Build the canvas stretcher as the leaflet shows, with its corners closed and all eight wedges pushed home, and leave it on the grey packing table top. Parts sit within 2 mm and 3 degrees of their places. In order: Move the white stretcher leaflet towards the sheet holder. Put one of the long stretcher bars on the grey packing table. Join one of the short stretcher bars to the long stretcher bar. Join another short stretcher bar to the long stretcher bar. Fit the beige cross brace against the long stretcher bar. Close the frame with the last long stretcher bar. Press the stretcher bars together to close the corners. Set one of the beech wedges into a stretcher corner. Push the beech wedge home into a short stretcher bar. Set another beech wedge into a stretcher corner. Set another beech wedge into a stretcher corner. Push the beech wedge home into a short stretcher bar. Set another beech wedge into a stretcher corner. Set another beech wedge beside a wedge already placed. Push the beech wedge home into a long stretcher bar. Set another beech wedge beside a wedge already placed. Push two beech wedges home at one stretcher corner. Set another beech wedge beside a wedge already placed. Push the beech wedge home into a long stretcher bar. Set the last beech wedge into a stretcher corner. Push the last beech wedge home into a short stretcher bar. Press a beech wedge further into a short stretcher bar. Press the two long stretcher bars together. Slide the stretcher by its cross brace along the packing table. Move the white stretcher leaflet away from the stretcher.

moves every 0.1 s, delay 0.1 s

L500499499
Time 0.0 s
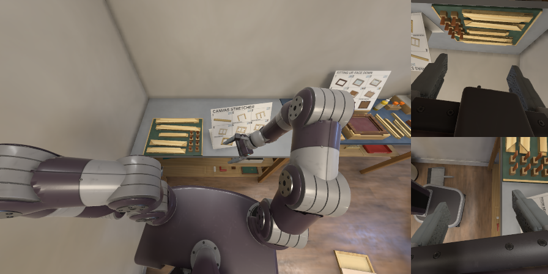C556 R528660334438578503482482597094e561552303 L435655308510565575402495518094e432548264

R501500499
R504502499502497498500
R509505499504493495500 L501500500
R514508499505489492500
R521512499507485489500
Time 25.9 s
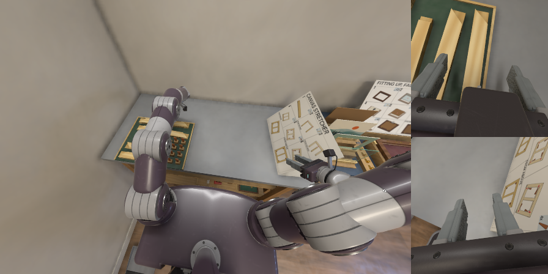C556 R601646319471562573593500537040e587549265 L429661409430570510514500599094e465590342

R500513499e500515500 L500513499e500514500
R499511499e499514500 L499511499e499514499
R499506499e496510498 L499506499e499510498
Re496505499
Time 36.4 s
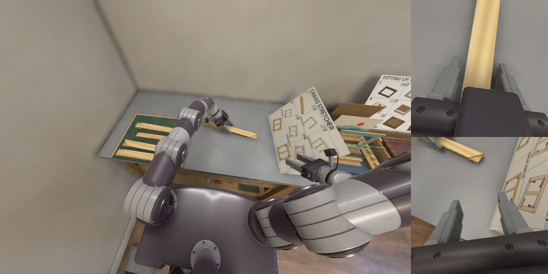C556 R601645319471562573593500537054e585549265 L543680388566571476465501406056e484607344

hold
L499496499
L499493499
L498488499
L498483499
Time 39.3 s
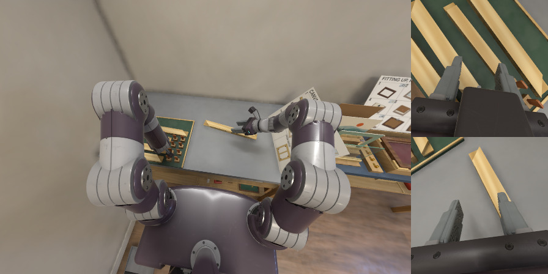C556 R537658379436564541554501584054e566567311 L426659354454571552573498568053e455550307

R455507542501487500500 L441499474500460502500
R456507542501488500500 L442499474500460502500
R463513535501490500500 L453508478499467501500
R474522524501493500500 L469522485499478501500
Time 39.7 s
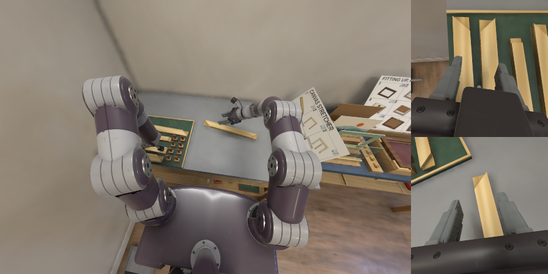C556 R519662395429565528537501593054e558582324 L403660344434572520527498596053e447553313

R486526513 L485528492500488501500
R495524505501499501500 L495524497
R500515500 L500515499
R502506499
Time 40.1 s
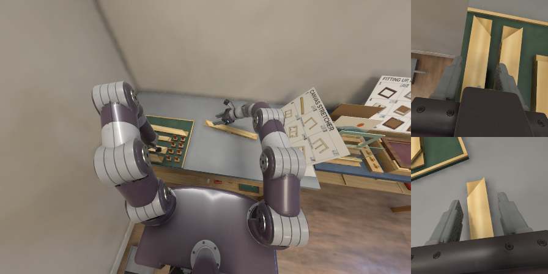C556 R515672399428564525534501594054e556593328 L399671341431572513517499599053e443562320

R502500499501501500500
R501499499
hold
hold
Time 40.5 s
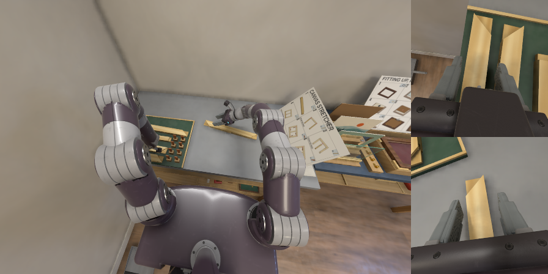C556 R515673399428564526535500594054e556593328 L399671342431572513517499599053e443562320

hold
R502499499 L502500499
hold
hold
hold
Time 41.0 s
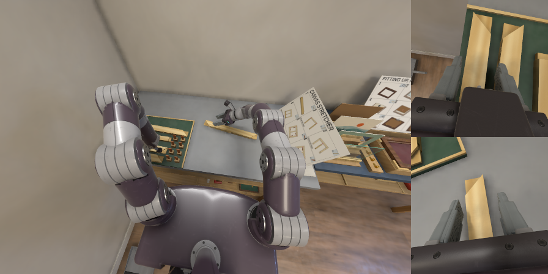C556 R515673399428564527535500594054e556593329 L399671342431571513517499599053e443562320

R496501499 L496502499500499501500e498505498
R492503499 L491506499e495509500
R490506499500499500500 L491510498e492511505
R490508499 L494512498e492513509
R492511498e497506502 L498512499e496513507
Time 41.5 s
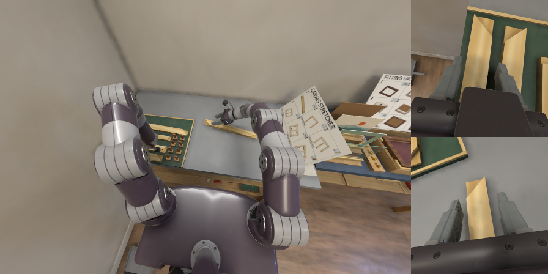C556 R512673399428564526534500594054e554594329 L396673342431571512516499599053e441565322

R496512498 L500509500
R500510499 L501504499
R501507498
R501503498
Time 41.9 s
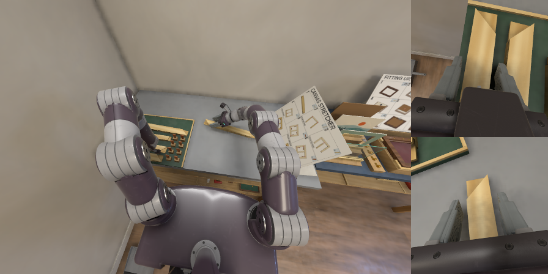C556 R510678399428564526534500594054e553597330 L396676342431571512516499599053e440567323

hold
hold
R501499499500500500460 L501499499500500501460
R501499499500500500460 L501499499500500501460
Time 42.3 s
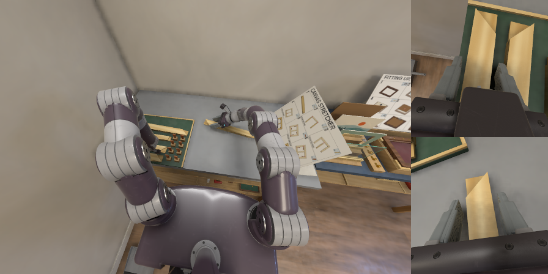C556 R510678399428564526534500594054e553597330 L396676342430571512516499599051e440567323

R501499499500500500460 L501499499500500500460
R500499499500500500490
R500499499500500500490
R501499499500500500490 L500499499
R501499499
hold
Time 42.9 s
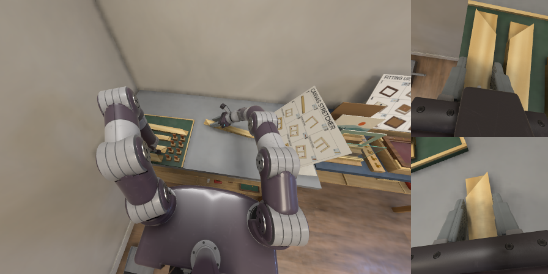C556 R510678399428564526534500594040e553597330 L395676342430570512516499599040e440567323

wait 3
L501495499
L501491499
L501487499
L500483498
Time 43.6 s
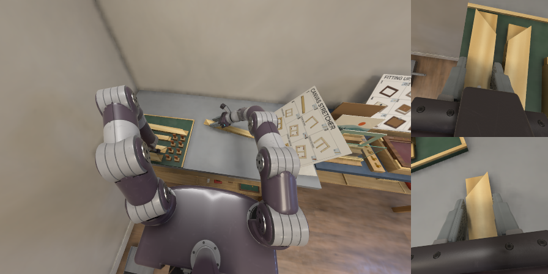C556 R510678399428564526534500594040e553597330 L396673342430571512516499599040e441565322

L500476499
L503471499500501500500
L514467502500507500500
L527467506500515501500
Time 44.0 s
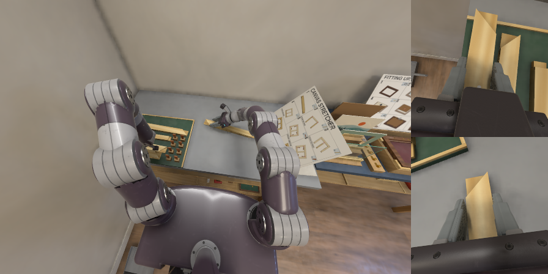C556 R510678399428564526534500594040e554597330 L398661342431571516521499598040e444554314

L542479511500523501500
L553492514500529500500
L559499516500533500500
L560500516500534499500
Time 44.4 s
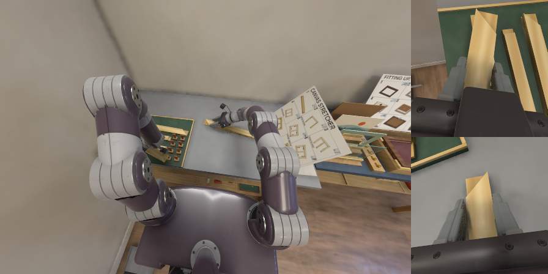C556 R510678399428565526534500594040e553597330 L419656348441570541558500582040e455549307

L561500515500534499500
L562500513500534499500
L563500513500534499500
L563500512500534499500
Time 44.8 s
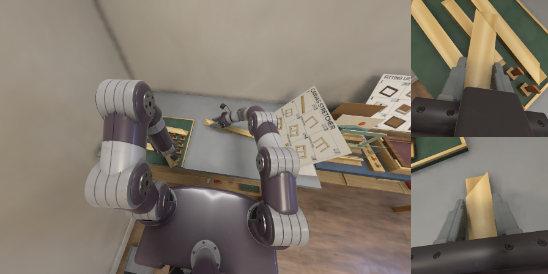C556 R510678399428565526534500594040e553597330 L445656354468570564589501545040e463548303

L563500512500534499500
L564500511500535499500
L564500510500535499500
L562502509500533499500
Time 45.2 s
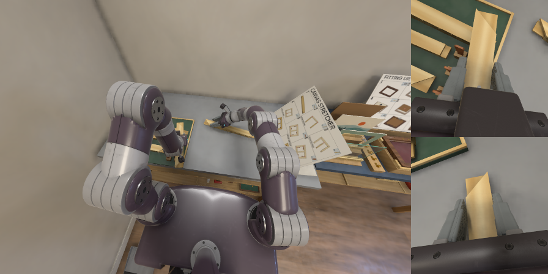C556 R510678399428565526534500594040e553597330 L472656360502569572600501497040e467549302

L553515511499527499500
L541528515499520499500
L525534517500512499500
L513533517
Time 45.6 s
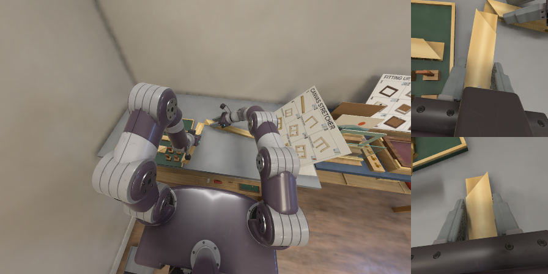C556 R510678399428565526534500594040e553597330 L490666367523570568594501467040e472558313

L506527513
L504518509
L502509504
L500503500
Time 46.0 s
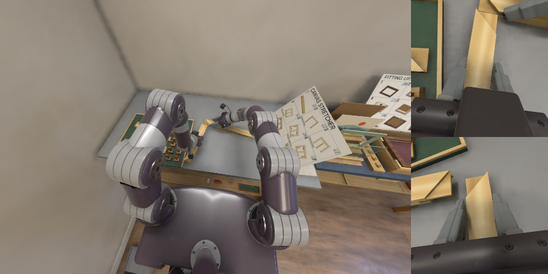C556 R510678399428565526534500594040e553597330 L492675371524570568594501466040e474567319

hold
hold
hold
L501501500
L502503501
